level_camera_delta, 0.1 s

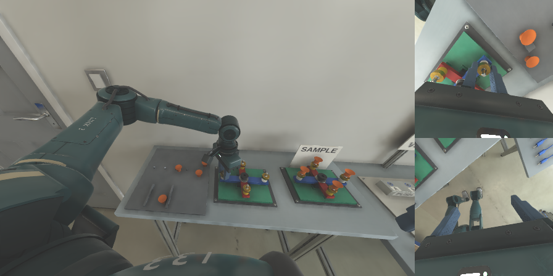R 380 245 70, 0 100 0, 91 0 -42, 110. L 64 434 344, 0 100 0, -45 0 89, 26. Base. Camera 502, 0 61 80, 100 0 0

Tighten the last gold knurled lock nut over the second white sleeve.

R500498500 L499500501500517500474 B500500500
